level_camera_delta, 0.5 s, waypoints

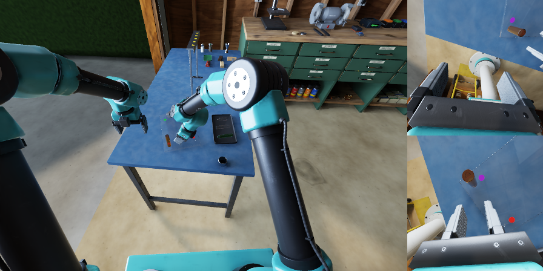R -121 645 578, -49 86 11, 22 0 98, 36. L -298 518 514, 0 100 0, 100 0 4, 94. Camera 740, 0 74 68, 100 0 0

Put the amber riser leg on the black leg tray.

R451516509
